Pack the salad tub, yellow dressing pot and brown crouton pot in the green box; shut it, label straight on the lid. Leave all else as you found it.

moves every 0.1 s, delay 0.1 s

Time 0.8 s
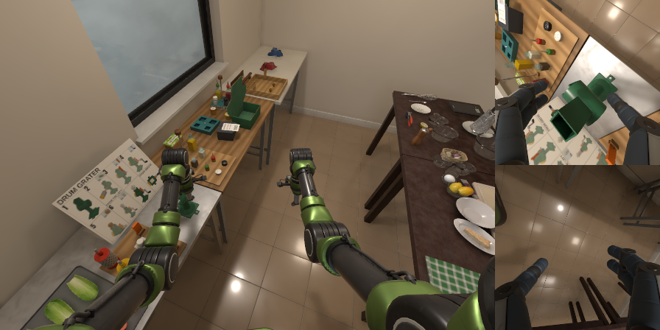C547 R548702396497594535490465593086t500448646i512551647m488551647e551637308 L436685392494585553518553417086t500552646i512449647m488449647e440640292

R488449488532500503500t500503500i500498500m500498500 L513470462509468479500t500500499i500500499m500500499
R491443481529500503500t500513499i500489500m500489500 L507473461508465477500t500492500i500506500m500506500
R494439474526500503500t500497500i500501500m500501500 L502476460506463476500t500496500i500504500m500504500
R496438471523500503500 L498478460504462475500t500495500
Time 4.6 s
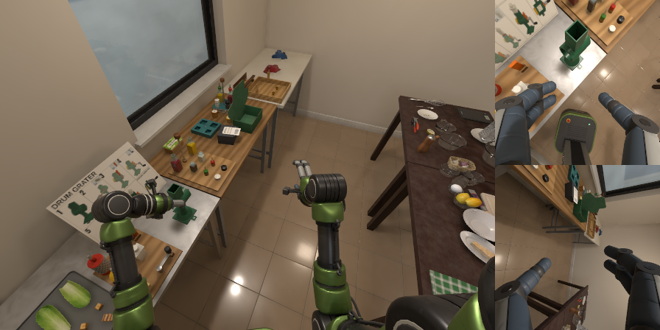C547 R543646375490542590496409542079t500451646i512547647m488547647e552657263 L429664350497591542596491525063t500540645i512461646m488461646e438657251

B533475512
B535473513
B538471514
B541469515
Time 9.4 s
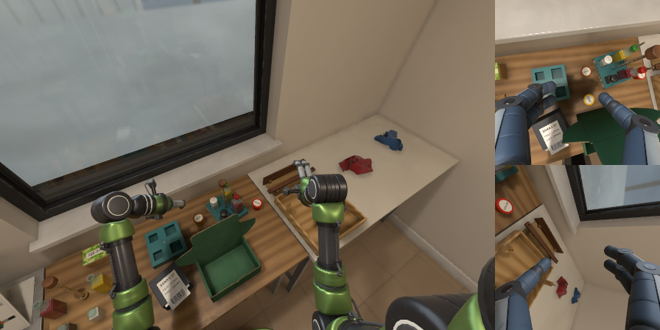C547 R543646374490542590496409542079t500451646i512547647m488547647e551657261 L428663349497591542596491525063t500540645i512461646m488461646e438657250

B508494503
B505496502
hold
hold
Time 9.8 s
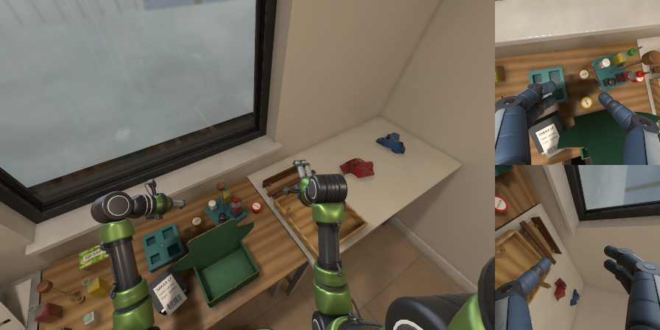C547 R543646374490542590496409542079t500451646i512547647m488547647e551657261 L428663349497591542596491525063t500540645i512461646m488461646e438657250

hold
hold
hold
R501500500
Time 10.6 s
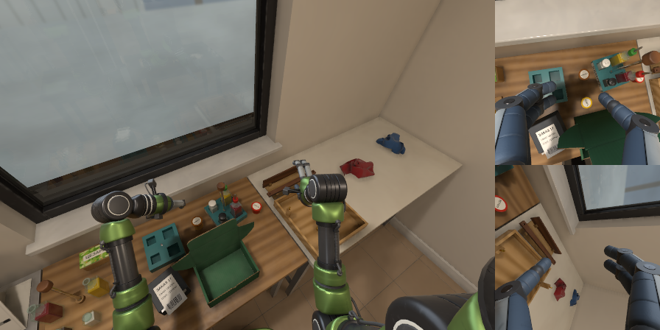C547 R543646375490542590496409542079t500451646i512547647m488547647e552657262 L429663350497591542596491525063t500540645i512461646m488461646e438657251

L509523495494499499500
L516541493488498498500
L521554491484497498500
L524564489481497498500
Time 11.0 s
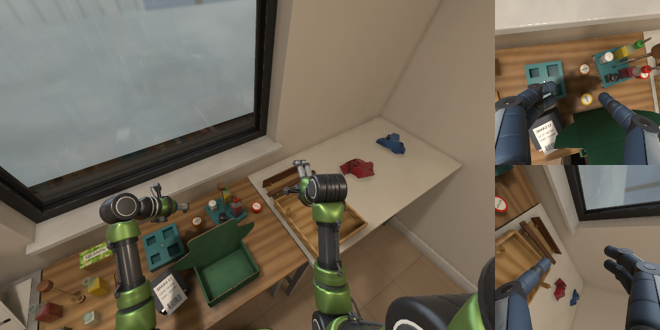C547 R543646375490542590496409542079t500451646i512547647m488547647e552657262 L431671349498594535596492527063t500540645i512461646m488461646e439657250

L526568488481497497500
L526569488481497497500
L526569488481497497500
L525569488481497497500
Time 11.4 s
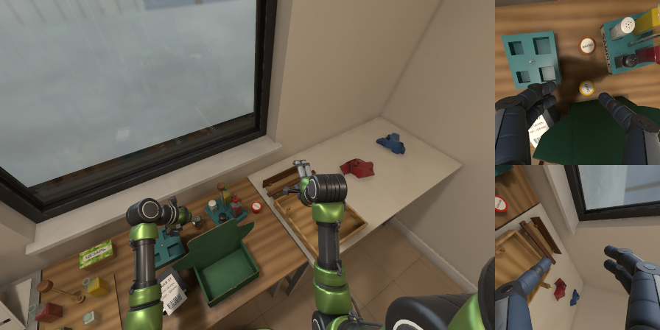C547 R543646375490542590496409542079t500451646i512547647m488547647e552657262 L441696344500599511595496532063t500540645i512461646m488461646e440657249

L523568489482497497500
L518558491486498498500
L513546493490498499500
L507527496
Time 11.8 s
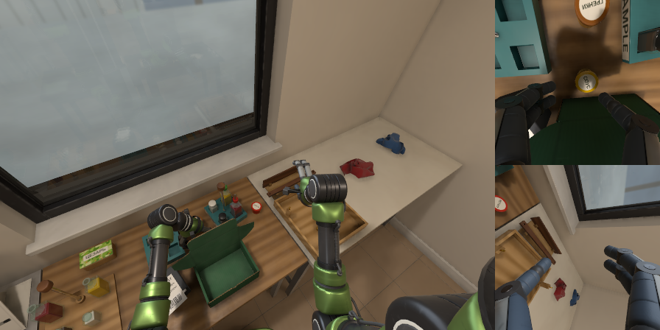C547 R543646375490542590496409542079t500451646i512547647m488547647e552657262 L447714341503600495594499535063t500540645i512461646m488461646e440657252

hold
L501504498
hold
hold
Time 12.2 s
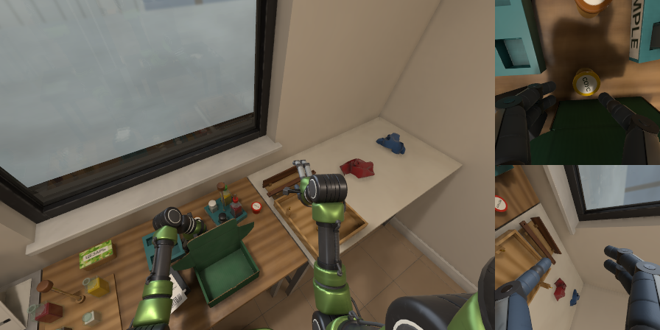C547 R543646375490542590496409542079t500451646i512547647m488547647e552657262 L448719341503600492593500536063t500540645i512461646m488461646e441657253

hold
Lt500519500i500513501m500513501
hold
Lt500516499i500513500m500513500
Li500512499m500512499
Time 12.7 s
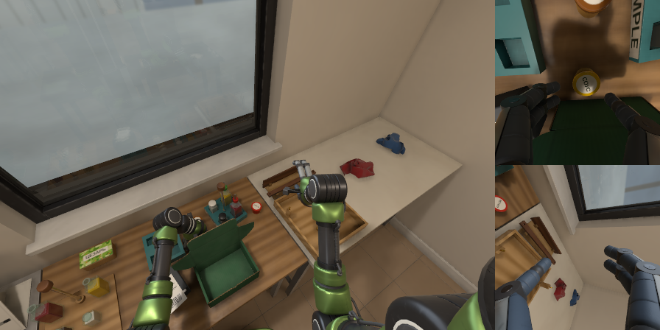C547 R543646375490542590496409542079t500451646i512547647m488547647e552657262 L448719341503600492593500536068t500554646i512469647m488469647e441657253

Lt500502500
Li500505500m500505500
Li500502500m500502500
hold
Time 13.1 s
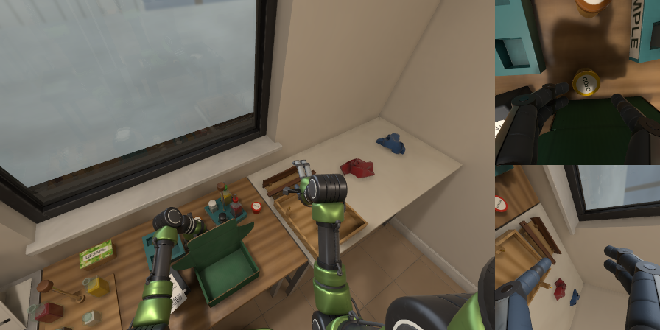C547 R543646375490542590496409542079t500451646i512547647m488547647e552657262 L448719341503600492593500536063t500560646i512480647m488480647e441657253

hold
L500504499
L500510499
L500519499499501499500
L499525499
L499528499
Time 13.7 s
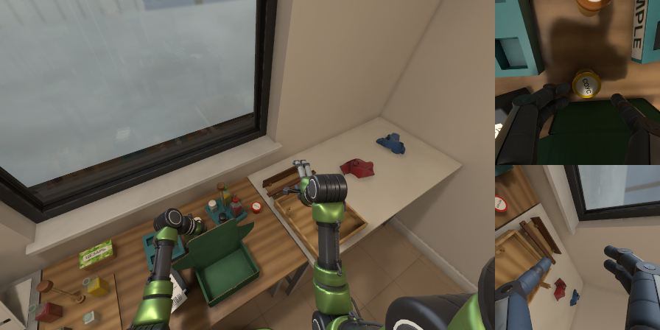C547 R543646375490542590496409542079t500451646i512547647m488547647e552657262 L448722341503600492593500535063t500560646i512480647m488480647e440657254

L499526499
L500521499
L500515499
L500509499
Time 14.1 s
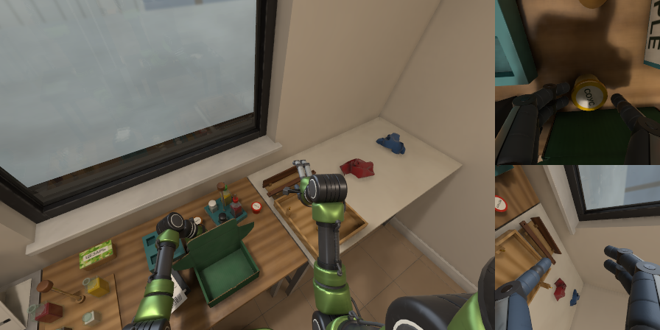C547 R543646375490542590496409542079t500451646i512547647m488547647e552657262 L448731341504600491594500535063t500560646i512480647m488480647e440656256

hold
hold
hold
hold
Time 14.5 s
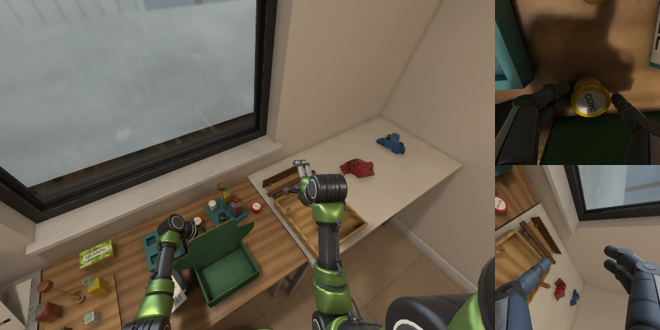C547 R543646375490542590496409542079t500451646i512547647m488547647e552657262 L448733341504600491594500535063t500560646i512480647m488480647e440656256

Lt500492501i500506498m500506498
Li500507498m500507498
Lt500493501i500507498m500507498
Lt500495500i500506498m500506498
Lt500496499i500506498m500506498
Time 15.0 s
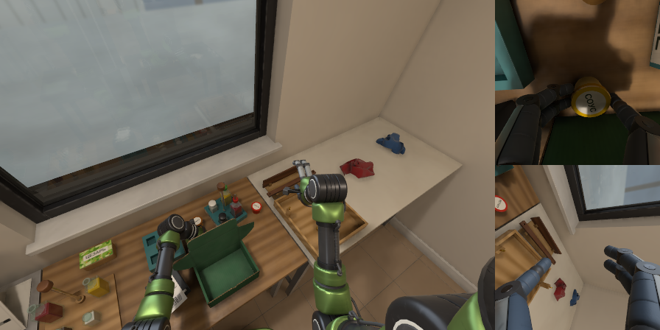C547 R543646375490542590496409542079t500451646i512547647m488547647e552657262 L448733341504600491594500535048t500552647i512487645m488487645e440656256

Li500506498m500506498
Lt500496500i500506498m500506498
Lt500494500
Lt500491500m500505498
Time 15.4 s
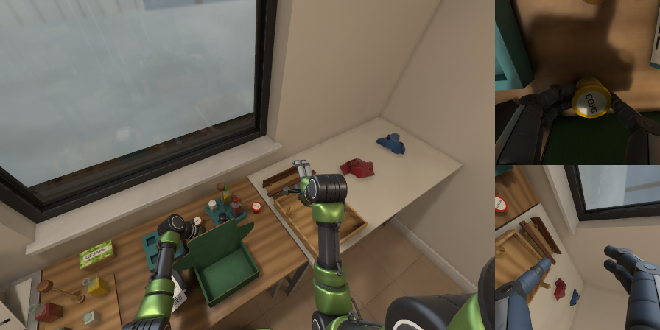C547 R543646375490542590496409542079t500451646i512547647m488547647e552657262 L448733341504600491594500535044t500552646i512490644m488490644e440656256

Lt500490500
Lt500490500
Lt500490500
hold
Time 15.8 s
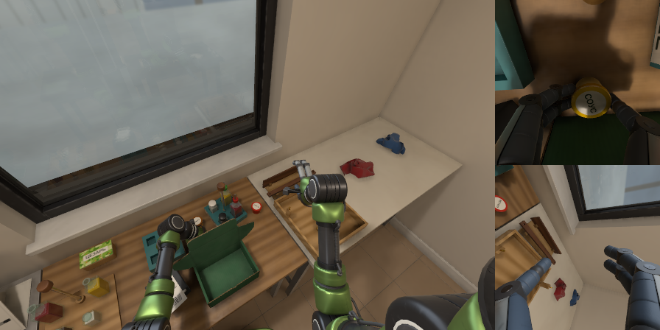C547 R543646375490542590496409542079t500451646i512547647m488547647e552657262 L448733341504600491594500535043t500550645i512490644m488490644e440656256

hold
L500493499
L499484498500499500500
L496470498500497499500
L491458496500494497500
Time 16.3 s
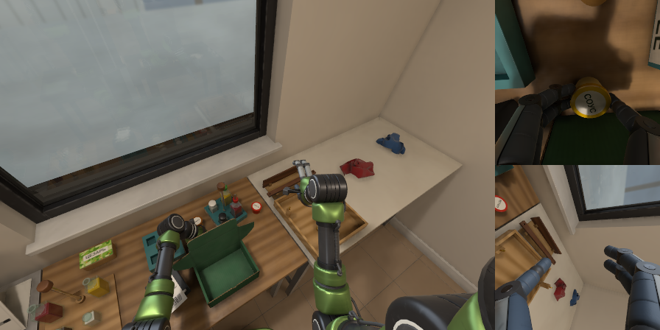C547 R543646375490542590496409542079t500451646i512547647m488547647e552657262 L448731341504600491594500535043t500549645i512489644m488489644e440656256

L483447494500489493500
L475442491499485490500
L469439486498481487500
L466437482498480485500
